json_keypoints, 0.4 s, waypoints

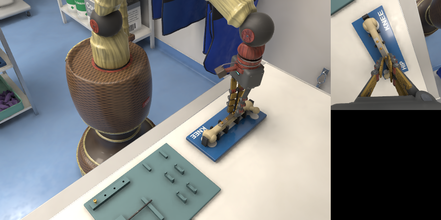R 643 -156 78, 0 0 -100, -76 66 0, 14. Base. Camera 757 -825 730, -34 61 -72, 88 48 0
{"arm": {"points": [643.1, -155.5, 197.7, 655.9, -166.8, 77.7, 630.1, -144.4, 77.7]}, "base": [0.0, 0.0, 0.000]}

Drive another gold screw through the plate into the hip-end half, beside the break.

{"arm": {"points": [637.7, -153.7, 197.6, 654.1, -149.5, 77.5, 621.0, -158.2, 77.6]}, "base": [-0.2, 0.0, 0.000]}
